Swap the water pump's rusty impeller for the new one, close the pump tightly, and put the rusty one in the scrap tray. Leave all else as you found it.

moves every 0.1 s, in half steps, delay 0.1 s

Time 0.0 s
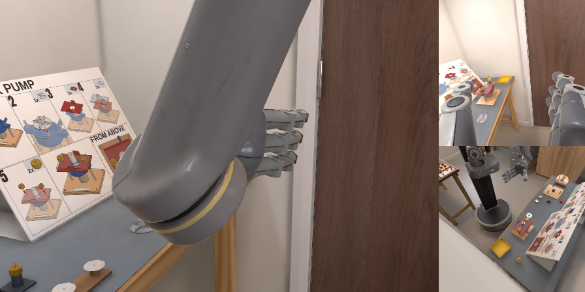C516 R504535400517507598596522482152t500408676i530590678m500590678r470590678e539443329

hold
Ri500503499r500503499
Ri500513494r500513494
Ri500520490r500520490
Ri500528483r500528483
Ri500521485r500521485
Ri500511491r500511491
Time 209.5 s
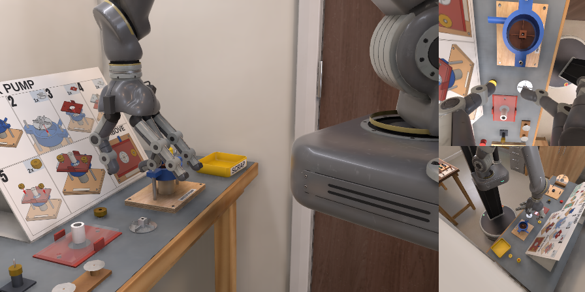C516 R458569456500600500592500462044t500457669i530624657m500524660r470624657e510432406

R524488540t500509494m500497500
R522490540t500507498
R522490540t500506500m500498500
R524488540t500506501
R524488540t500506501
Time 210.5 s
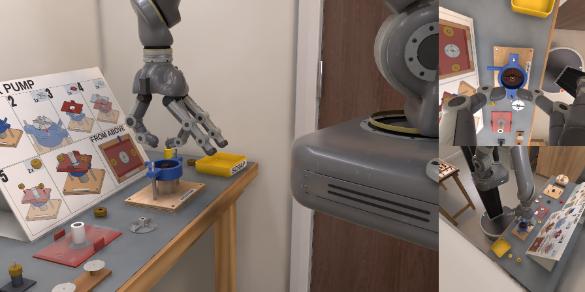C516 R470564477500600500592500462017t500477658i530624657m500518660r470624657e514431415

R502508502t500503499i500497503m500497499r500498502
Rt500502500i500501499m500503501r500503498
hold
Ri500503497
hold
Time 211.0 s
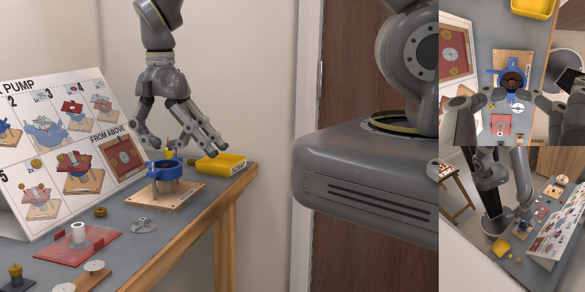C516 R471565478500600500592500462015t500479657i530622659m500518660r470625657e513432416

Ri500503497
Ri500504496
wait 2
R500506500
R500512500
R502520500
R502524500e492508513
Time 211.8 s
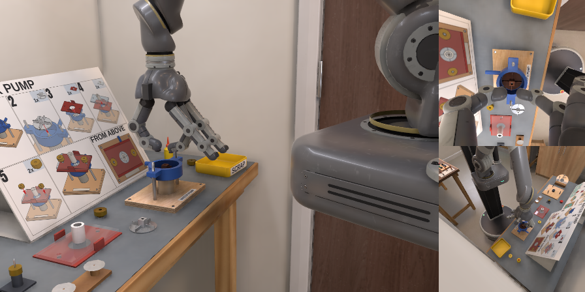C516 R471568478500600500592500462015t500479657i530622659m500518660r470625657e512433417

R500524500e492510515
R500522502
R500520500
R500516500500500500500
R500512500
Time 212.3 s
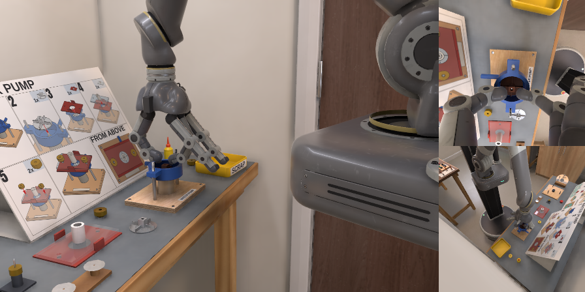C516 R471574478500600500592500462015t500479657i530622659m500518660r470625657e510435419

R502508500
hold
Rt500500501
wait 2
Rt500504501i500503497m500496501
hold
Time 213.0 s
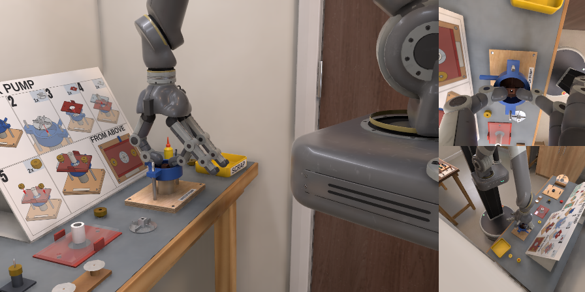C516 R471575478500600500592500462015t500480657i530622659m500518660r470625657e509436420

Rt500504500m500495500
R500502500t500504500m500495500
Rm500495500
Rt500499500m500499500
Rt500500499i500502498m500497498r500498502
Rt500501498i500498502m500495497r500494505
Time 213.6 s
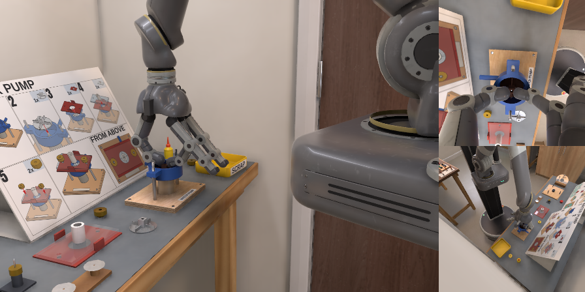C516 R471575478500600500592500462005t500484658i530621660m500513660r470625657e509436420

R500500500i500495504r500491508
R500496500t500503499i500494505r500492507
R500488500i500494504r500492506
R500478500i500495504
R500472500
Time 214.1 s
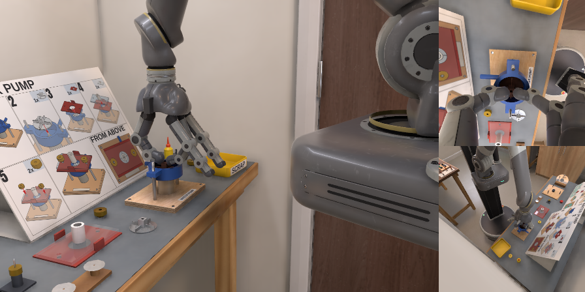C516 R471573478500600500592500462005t500484658i530613667m500512660r470612667e510435419

R500468500i500495503r500501499
R500468500t500503498i500498501
R500472500
R500478500
R500486500
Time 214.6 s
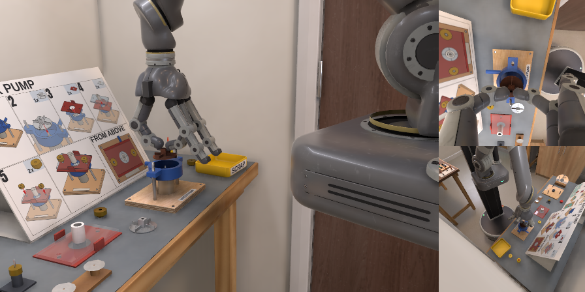C516 R471565478500600500592500462005t500484658i530605672m500512660r470606671e514431416

R500492500
hold
hold
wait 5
R503490507
R509478518
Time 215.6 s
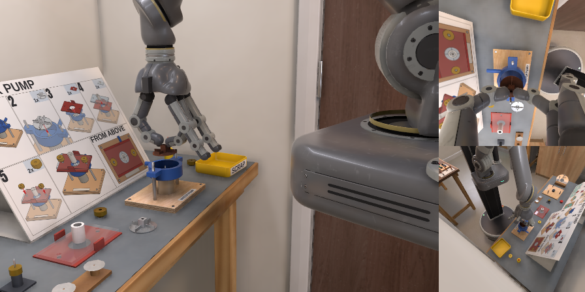C516 R471563478500600500592500462005t500484658i530605672m500512660r470606671e515431416

R521470536500502500500
R532472556500506500500
R541484573500508500500
R546504582500508500500
R541534573500506500500
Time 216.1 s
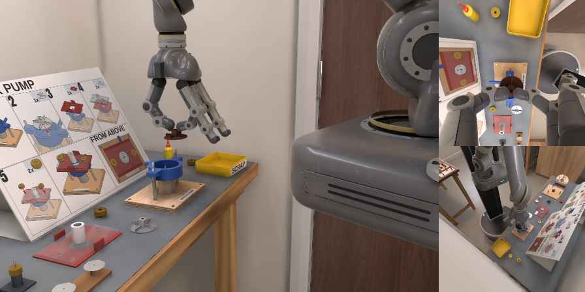C516 R479558492500600500591500458005t500484658i530605672m500512660r470606671e517431423

R532562556500506500500
R521588536
R513602520500504500500
R506594511
R503576507
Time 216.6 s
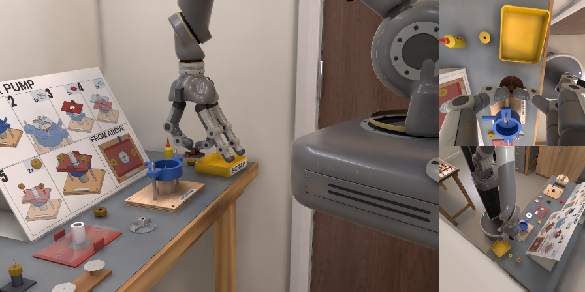C516 R485579503501600499589499454005t500484658i530605672m500512660r470606672e509444436

R502550502
R500528500
R500514500
R500508498e505498505
hold
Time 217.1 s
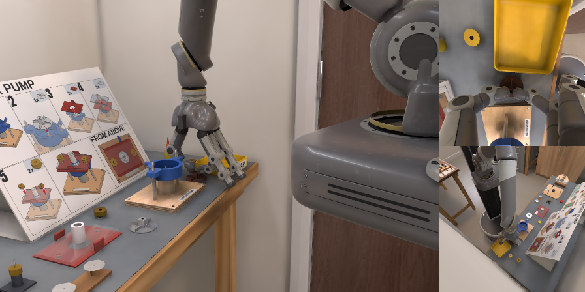C516 R486589504501600499589499454005t500484658i530605672m500512660r470606672e507448440

hold
R500500500502500500500
hold
hold
Ri500505497m500497499r500504498
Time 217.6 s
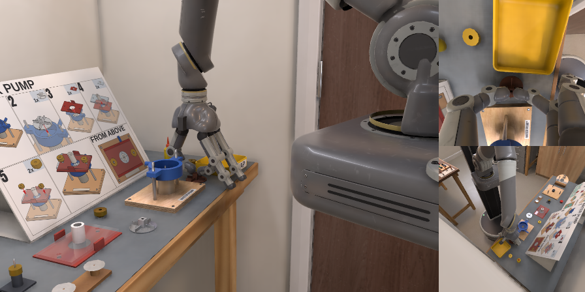C516 R486589504500600500589500454005t500484658i530605672m500513660r470606672e507448440

R500500500500502500500t500501500i500502499m500499500r500501499
Rt500499500i500499500m500501500r500499500
R500498500t500497500i500499501m500502500r500498502
Rt500496500m500504500r500496503
R500494500t500492500i500507495m500509500r500505497
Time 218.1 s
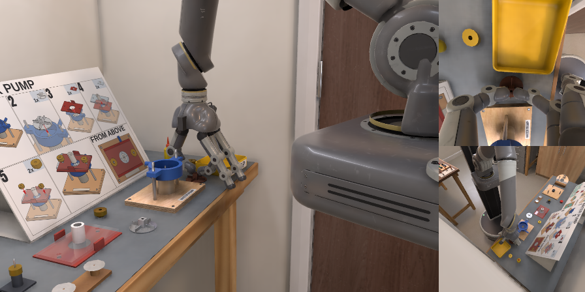C516 R486589504500600500588500453008t500482658i530605672m500514660r470606671e507447440

R500488500500498500500i500512491r500513491
R500482500m500506500r500513490
R499472494i500512490r500509493
R494458485498502500500i500509493r500505496
R490438472r500505496
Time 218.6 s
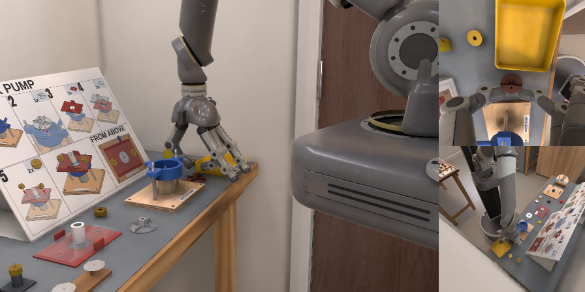C516 R486585504500600500589500454023t500476658i530618663m500522660r470615666e508445438

R488422460500502500500i500503497r500505496
R484410449500502500500r500505496
R479406440500504498500i500501499r500505496
R473420427498504498500i500503497r500505496
R471444414498504498500i500503497r500505496
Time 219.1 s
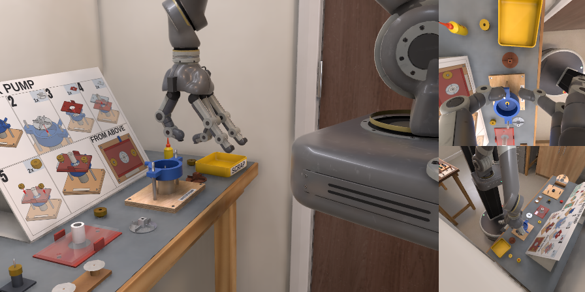C516 R482563492500600501587501451024t500475658i530620661m500523660r470620661e516432422

R468478406498504498500i500505496
R465506399498504500500
R465534399498506500500i500505496r500502498
R468554404
R469570410500504500500
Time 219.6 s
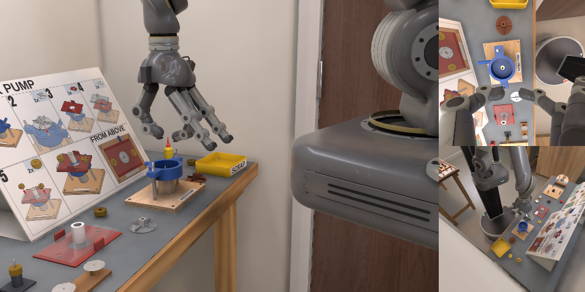C516 R473559466500600500585500447024t500475658i530623658m500523660r470623659e520426407

R471578414500504500500
R474572423500504500500e460526484
R480562434
R485544453500502502500
R492526472
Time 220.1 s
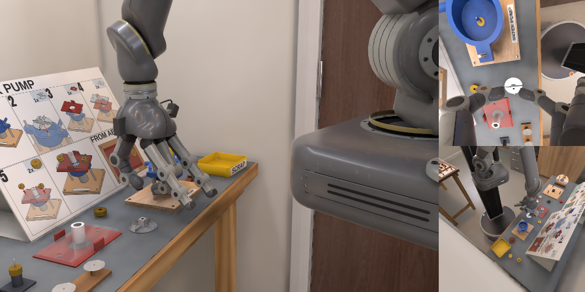C516 R465580443501600500583500444024t500475658i530625657m500523660r470623659e508433400

R496510487
hold
R500500500
hold
hold
hold
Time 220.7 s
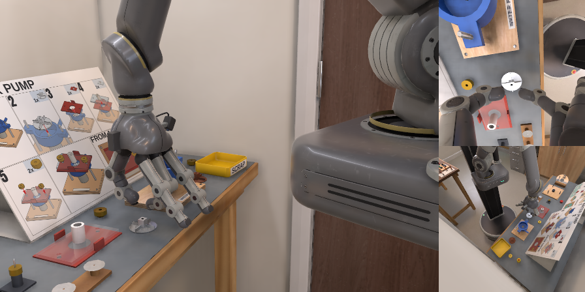C516 R464582440500600500583500444024t500475658i530625657m500523660r470623659e507434400

hold
R500502500498496500500
R500506500498490500500
R500510500500484500500
R500514500500478500500
R500516500500482500500
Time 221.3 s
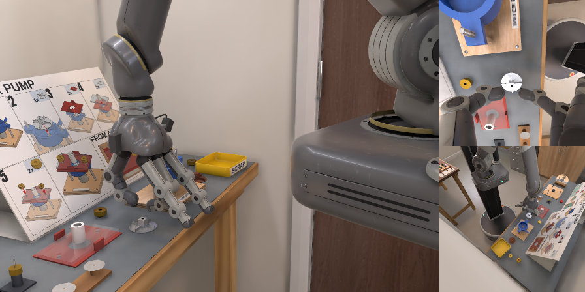C516 R464583440500600500586500450024t500475658i530625657m500523660r470623659e507434401

R500518500500490500500
R500518498
R500516500
R500512500
R500506500
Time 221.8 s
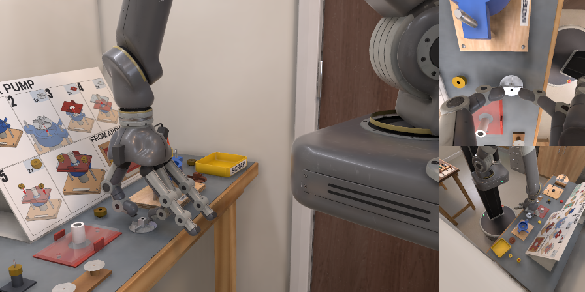C516 R464588440501600500591499458024t500475658i530625657m500523660r470623659e504437403

R500502500
hold
hold
Rt500504500m500496500r500502498
Rt500505500m500495500
Rm500495500
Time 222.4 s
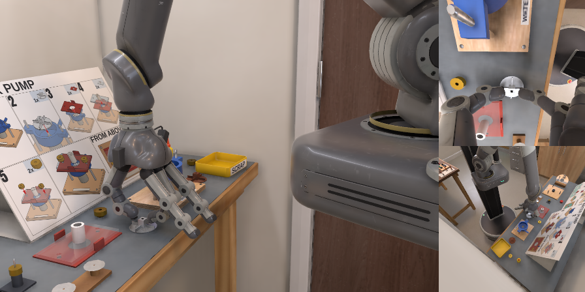C516 R464589440500600500591500458021t500476658i530625657m500521660r470622659e503437404

Rt500504500m500495500
Rt500503500m500495500
Rt500503500m500495500
Rt500504500m500495500
Rt500504500m500495500
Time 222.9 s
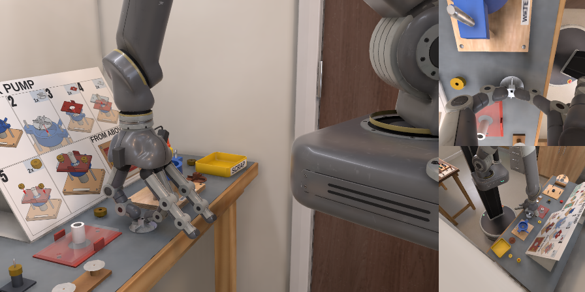C516 R464589440500600500591500458008t500481658i530625657m500513660r470622660e503437404

Rt500504500m500495500
Rt500500499m500498499
Rt500502498i500497503m500495497r500501499
Ri500493506m500495496r500496503
Rt500504498i500493506m500494497r500494505
R500498500i500492506r500494505
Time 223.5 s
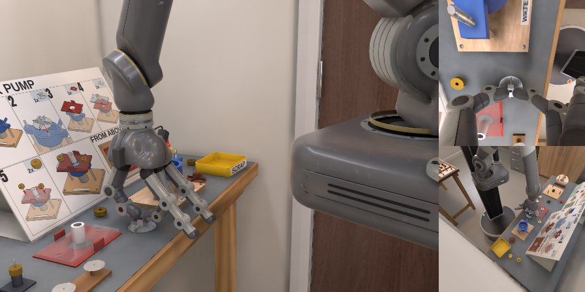C516 R464589440500600500591500458005t500483658i530621661m500511660r470617663e503437404

R500496500i500492506r500497503
R500492500i500492506r500497502
R500486500i500492505
R501472506
R504458515i500495503
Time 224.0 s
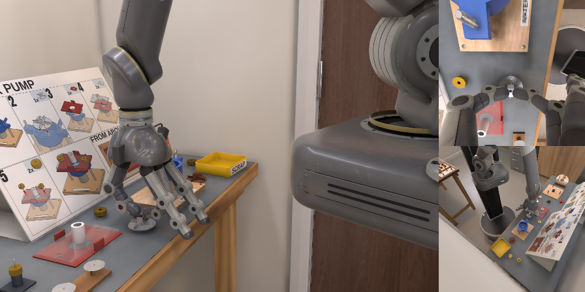C516 R464587440500600500591500458005t500483659i530610668m500511661r470610669e505436403

R506438527500498500500i500494503
R506418537
R508404550
R511400558500498498500i500497501r500503498
R513412571
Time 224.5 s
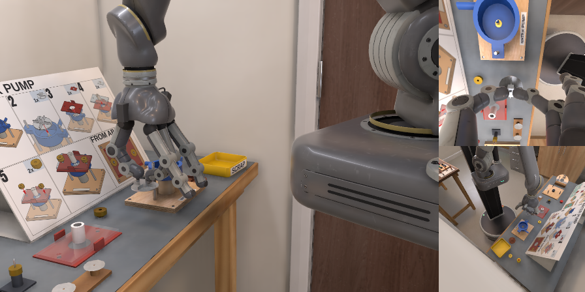C516 R465568448500600500591500459005t500483659i530602673m500511661r470608670e516428402

R514430581500498500500
R514464589
R516496592500498498500
R515528575
R510550552500498500500
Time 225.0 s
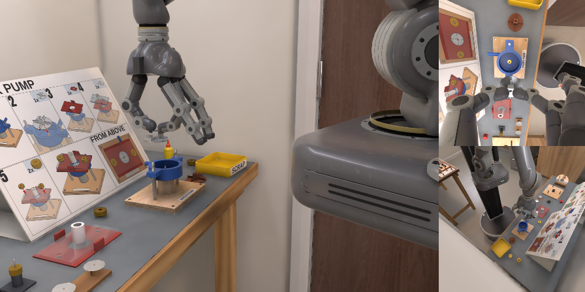C516 R469554470500600500592500461005t500483659i530599673m500511661r470610669e520426409

R506556529
R502550510
R500534500
R500516498
hold
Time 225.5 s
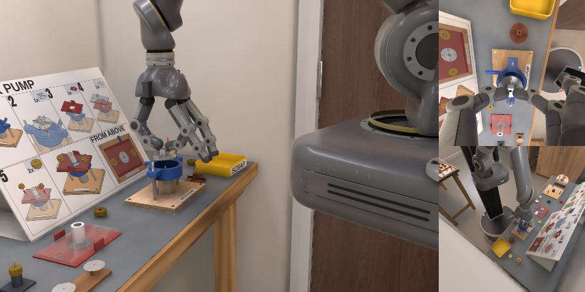C516 R471567478500600499592499461005t500483659i530599673m500511661r470610669e512433416

R500502500
R500500500
hold
hold
hold
hold
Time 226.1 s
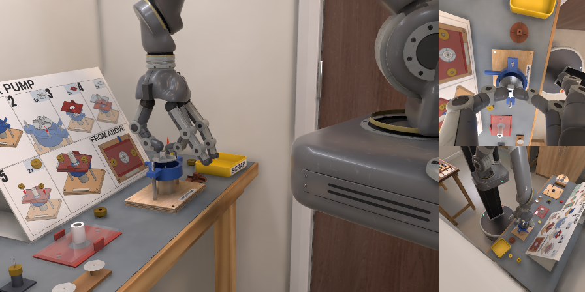C516 R471567478500600500592500461005t500483659i530599673m500511661r470610669e512433416

R500504500
R502508500500498500500
R502514498
R502516498
R502516500
R502516500
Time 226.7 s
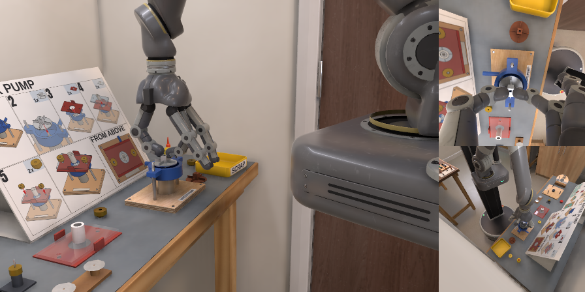C516 R471570478500600500593500462005t500483659i530599673m500511661r470610669e511434417

R500514500
R500512500
R500512500
R500512500
R500508500
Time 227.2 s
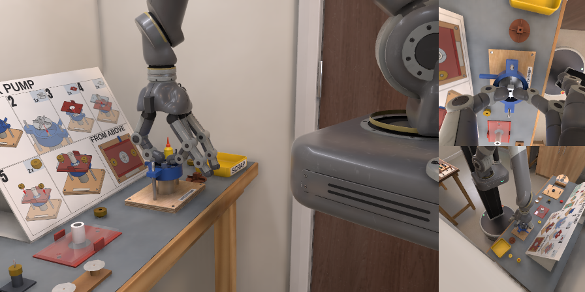C516 R471574478500600500593500462005t500483659i530599673m500511661r470610669e509436419

R500504500
hold
hold
Rt500502499m500497499
R500502500500502500500t500499500m500499500
Rt500498500m500502500e503498505
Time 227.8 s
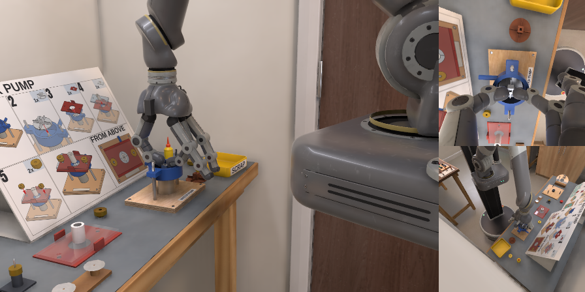C516 R471575478500600500593500462005t500483658i530599673m500511661r470610669e509436419

Rt500497500m500503500
R500500500t500495500m500505500
R500494500500498500500t500492501i500507496m500510500r500504497
R500488500t500492501i500514492m500510500r500507494
R502480500t500497500i500515491m500506500r500506495
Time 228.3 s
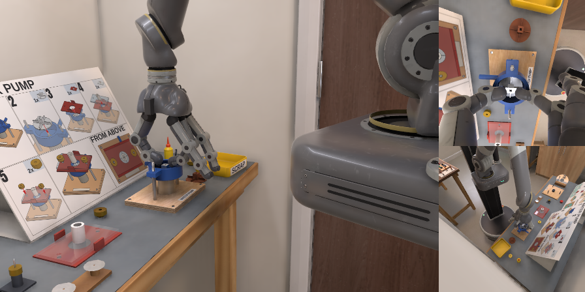C516 R471574478500600500593500462017t500477658i530603672m500518660r470611668e510435419

R500474500t500501499i500513492m500501500
R500472500i500511492r500513490
R500476500i500509493
R500480500
R500484500i500503497r500505496
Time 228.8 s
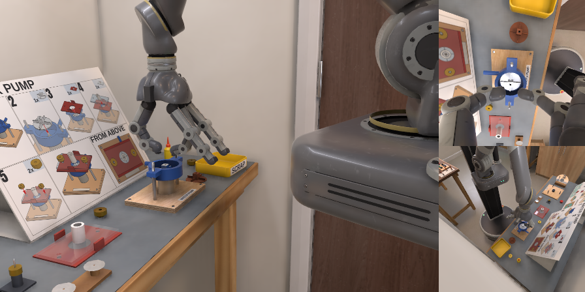C516 R471567478500600500593500462021t500477658i530622659m500521660r470621660e513432417

R500490500r500503497
Ri500501499
hold
hold
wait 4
R494498489t500492500m500509500
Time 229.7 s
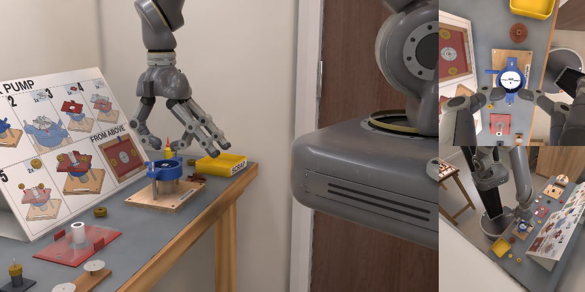C516 R471566478500600500593500462020t500477658i530625657m500521660r470625657e514432416

R484496473500502500500t500485503m500517505
R471492451t500482511m500524518
R458488431t500472518m500521515
R447488411t500472514m500522509
R443492400m500517503
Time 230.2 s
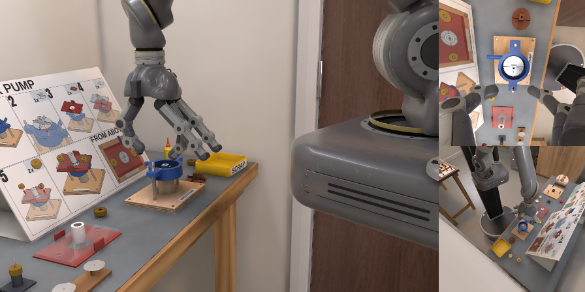C516 R464564465500600500592500461071t500452672i530625657m500547676r470625657e513430408

R441504398t500489502
R440518402
R442534404t500499499m500502500
R445546409
R452548418
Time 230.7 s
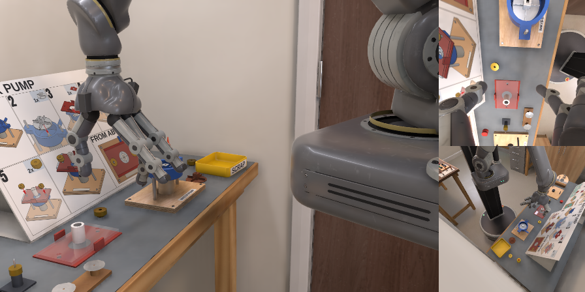C516 R449567440500600500592500461102t500436676i530625657m500562678r470625657e509432397

R458542431
R469530451e480518485
R484518471
R494506489
R497500495
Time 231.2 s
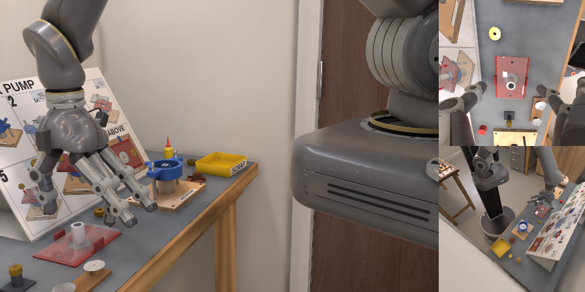C516 R439577424500600500592500461102t500436676i530625657m500562678r470625657e501439390

hold
hold
hold
R502500500
hold
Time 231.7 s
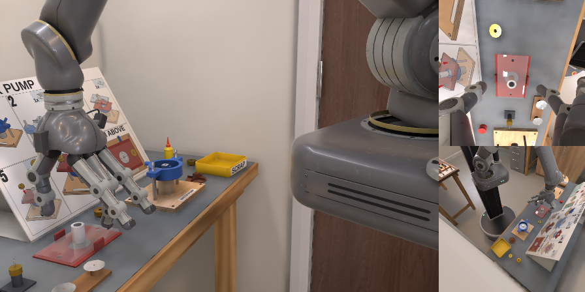C516 R439577423500600500592500461102t500436676i530625657m500562678r470625657e501439390

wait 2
R500506500
R500514500
R500524500
R500530502
R500530502e483520489
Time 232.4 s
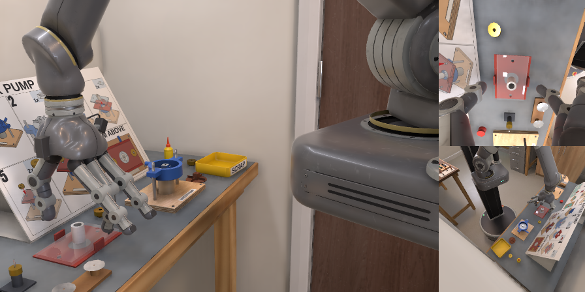C516 R439581423500600500592500461103t500436676i530625657m500562678r470625657e499441391

R500524500e486518484
R502520498
R502516500
R502512502
R500506500
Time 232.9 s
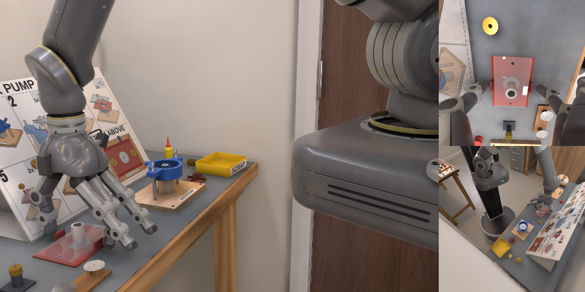C516 R439587423500600500592500461103t500436676i530625657m500562678r470625657e496445389

R500502500
hold
R500500500
hold
Rt500505500m500496500
Rt500506500m500495500
Rt500505500m500495500
Rm500495500
